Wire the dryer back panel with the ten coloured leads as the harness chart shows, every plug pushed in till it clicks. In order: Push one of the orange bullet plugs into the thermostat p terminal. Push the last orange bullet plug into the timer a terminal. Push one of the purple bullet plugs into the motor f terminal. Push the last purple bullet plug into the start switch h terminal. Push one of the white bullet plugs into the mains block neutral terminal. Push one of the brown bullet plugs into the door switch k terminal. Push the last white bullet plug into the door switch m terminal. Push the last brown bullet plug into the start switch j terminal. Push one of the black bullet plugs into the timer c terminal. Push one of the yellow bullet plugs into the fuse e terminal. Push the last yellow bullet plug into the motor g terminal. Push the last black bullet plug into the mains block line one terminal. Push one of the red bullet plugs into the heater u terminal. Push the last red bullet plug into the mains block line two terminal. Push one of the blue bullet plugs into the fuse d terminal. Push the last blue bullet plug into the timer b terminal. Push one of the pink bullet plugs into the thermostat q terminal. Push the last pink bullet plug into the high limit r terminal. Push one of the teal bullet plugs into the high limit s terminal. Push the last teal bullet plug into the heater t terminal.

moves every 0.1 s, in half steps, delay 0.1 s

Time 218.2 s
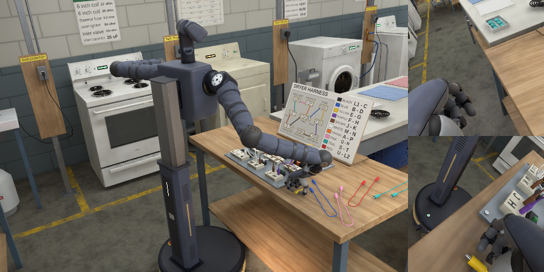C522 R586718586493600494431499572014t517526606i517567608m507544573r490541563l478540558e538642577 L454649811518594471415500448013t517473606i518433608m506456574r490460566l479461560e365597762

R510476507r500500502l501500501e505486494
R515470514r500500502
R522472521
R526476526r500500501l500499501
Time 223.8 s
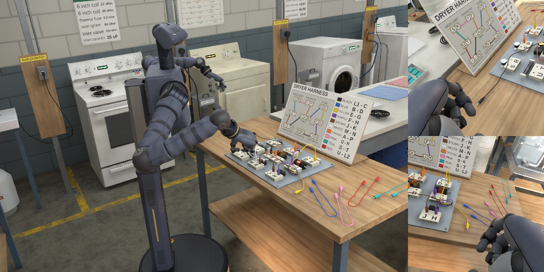C522 R527649558492594533597499525014t517527606i517567608m507544574r490541566l478539560e436638533 L510648773497594466400500509013t517473606i518433608m506456574r490460566l479461560e410597787

R502500499 L504502499 B515500458
B520499446
L508500497 B523499437
R502502499 B524499432
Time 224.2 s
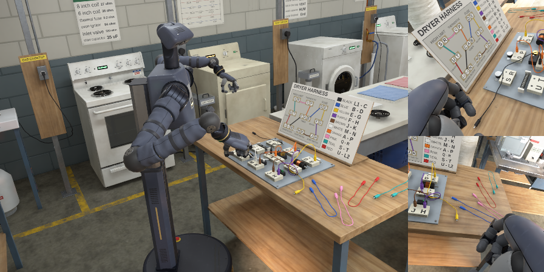C522 R520649547496594534599499512014t517527606i517567608m507544574r490541566l478539560e429638534 L531649763493594467402500522013t517473606i518433608m506456574r490460566l479461560e429597790

B524499432
B523499435
B520499443
R499500498 B516499455
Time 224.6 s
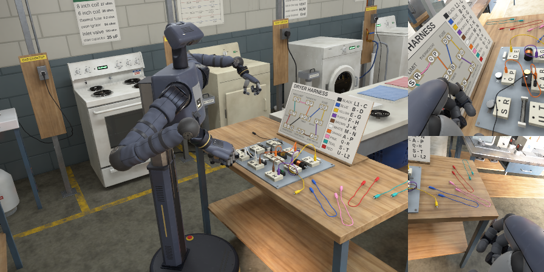C522 R505649532504594534599500490014t517527606i517567608m507544574r490541566l478539560e411638540 L564649740485594469410500543013t517473606i518433608m506456574r490460566l479461560e474597788

B511500470
R498498501 B506500487
R500498503 L494500505
hold
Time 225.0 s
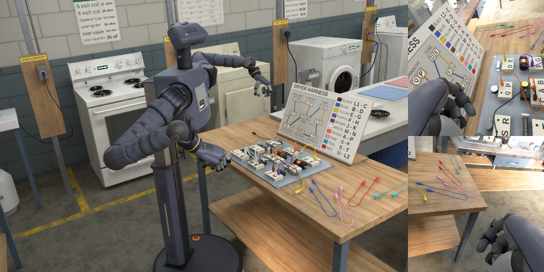C522 R501649528506594534599500484014t517527606i517567608m507544574r490541566l478539560e407638542 L571649732483594470412500548013t517473606i518433608m506456574r490460566l479461560e484597786

hold
R500500500
hold
hold
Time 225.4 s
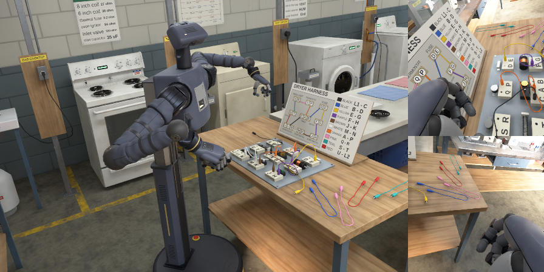C522 R501649529506594534599500484014t517527606i517567608m507544574r490541566l478539560e408638542 L571649733484594470412500548013t517473606i518433608m506456574r490460566l479461560e483597786

hold
L504506478500502500500
L510514449498504501500
L519522417498508501500
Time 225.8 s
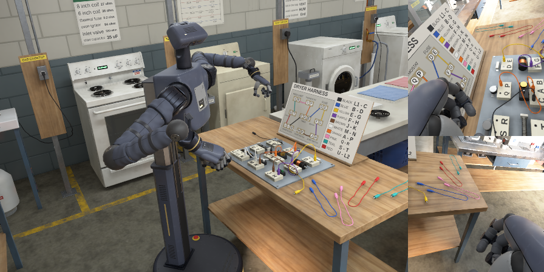C522 R500649529506594534599499484014t517527606i517567608m507544574r490541566l478539560e408638542 L571650728483594470413500549013t517473606i518433608m506456574r490460566l479461560e487597786

L524528396498510501500
L524530386498510501500
L524528386497510500500
L523528388497510500500
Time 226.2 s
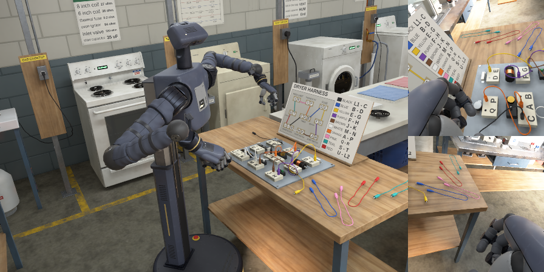C522 R501649529506594534599500484014t517527606i517567608m507544574r490541566l478539560e408638542 L577656704479593470417500556013t517473606i518433608m506456574r490460566l479461560e509599786

L523530388498510501500
L524530386498510501500
L525528388497510500500
L525530388497510500500e604540440
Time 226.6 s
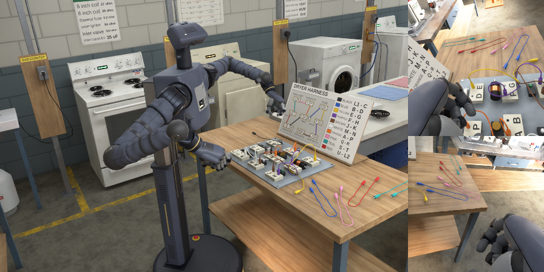C522 R501649529506594534599500484014t517527606i517567608m507544574r490541566l478539560e408638542 L582663679476593471422500563013t517473606i518433608m506456574r490460566l479461560e534608777

L523530388498510501500e600536430
L523528388498510501500
L524530389498510501500
L525530388497510500500
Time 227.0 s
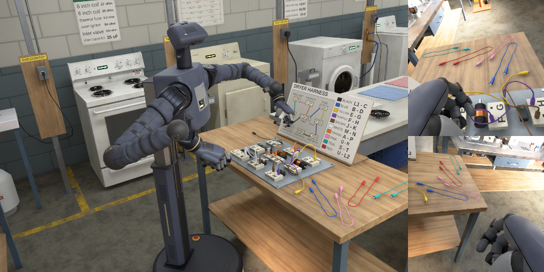C522 R501649529506594534599500484014t517527606i517567608m507544574r490541566l478539560e408638542 L587670654472592472428499569013t517473606i518433608m506456574r490460566l479461560e555617760

L525530388497508500500
L524530389498508501500e558528399
L524530389498510501500e550524395
L525530388497510500500e540526392
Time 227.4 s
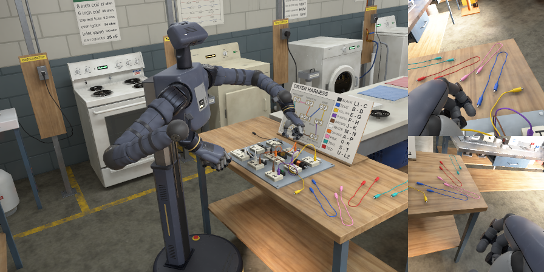C522 R501649529506594534599500484014t517527606i517567608m507544574r490541566l478539560e408638542 L592676629469591473433499574013t517473606i518433608m506456574r490460566l479461560e568624737

L526532390497510500500e531526389
L526530390498510501500
L523534392498510501500
L519554403497508500500
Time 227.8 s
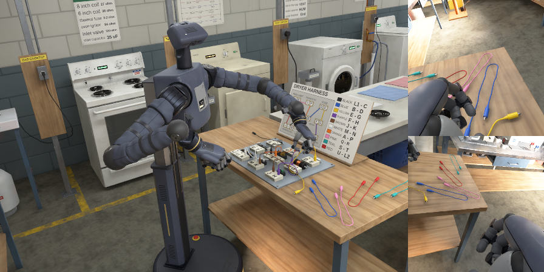C522 R501649529506594534599500484014t517527606i517567608m507544574r490541566l478539560e408638542 L597683604465590474440499580013t517473606i518433608m506456574r490460566l479461560e573630711

L512574420497508500500
L502588452499506498500
L498592480499504498500
L496580495
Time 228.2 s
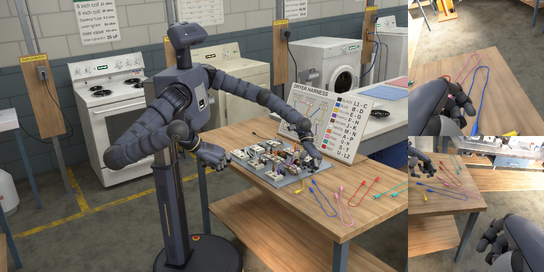C522 R501649528506594534599500484014t517527606i517567608m507544574r490541566l478539560e408638542 L597701592463590475444500583013t517473606i518433608m506456574r490460566l479461560e568641694

L494558499500502500500
L497530500
L500510500
hold
